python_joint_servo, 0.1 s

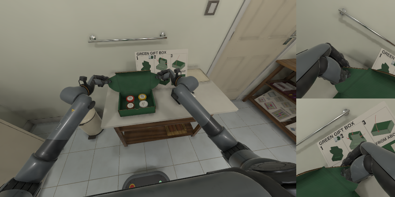R joints 13 34 -17 114 26 -41 89, 653 -148 199, 42 82 -39, 89 -45 0, 0, tips 16 40 122, 24 53 124, 6 55 124, -13 40 61. L joints 13 39 -18 114 29 -39 91, 653 163 196, 41 -82 -39, -89 -45 0, 0, tips 16 -40 122, 24 -53 124, 6 -55 124, -13 -41 60. Torso joints 585. Base. Head -8 48. Camera 128 -11 579, 66 -9 -74, -14 -99 0
right.servo_j([0.234, 0.601, -0.298, 1.997, 0.456, -0.718, 1.562])
right.gripper.move(0.000)
right.move_thumb(0.016, 0.040, 0.122)
right.move_index(0.024, 0.053, 0.124)
right.move_middle(0.006, 0.055, 0.124)
right.move_ring(-0.013, 0.040, 0.061)
left.servo_j([0.227, 0.683, -0.307, 1.993, 0.501, -0.672, 1.583])
left.gripper.move(0.000)
left.move_thumb(0.016, -0.040, 0.122)
left.move_index(0.024, -0.053, 0.124)
left.move_middle(0.006, -0.055, 0.124)
left.move_ring(-0.013, -0.041, 0.060)
torso.move(0.585)
base.move(0.000, 0.000, 0.000)
head.move(-0.140, 0.836)

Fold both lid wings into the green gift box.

right.servo_j([0.191, 0.486, -0.301, 2.041, 0.222, -0.809, 1.662])
right.move_thumb(0.021, 0.066, 0.109)
right.move_index(0.023, 0.040, 0.118)
right.move_middle(0.006, 0.040, 0.116)
right.move_ring(-0.013, 0.041, 0.058)
left.servo_j([0.181, 0.560, -0.299, 2.042, 0.256, -0.767, 1.684])
left.gripper.move(0.001)
left.move_thumb(0.021, -0.066, 0.110)
left.move_index(0.023, -0.040, 0.118)
left.move_middle(0.006, -0.042, 0.117)
left.move_ring(-0.013, -0.042, 0.057)
